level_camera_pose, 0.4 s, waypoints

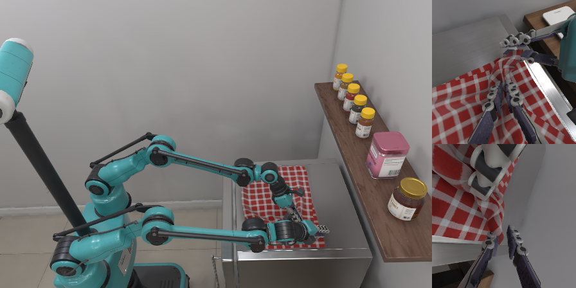R 315 1107 714, 67 64 37, 64 -75 15, 16. L 237 1107 770, 45 84 -30, -30 -17 -94, 8. Camera 2005, -6 65 76, 100 9 0
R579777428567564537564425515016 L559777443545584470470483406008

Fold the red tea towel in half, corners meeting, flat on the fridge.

R576775427567564537564425515016 L559777443545584470470483406005
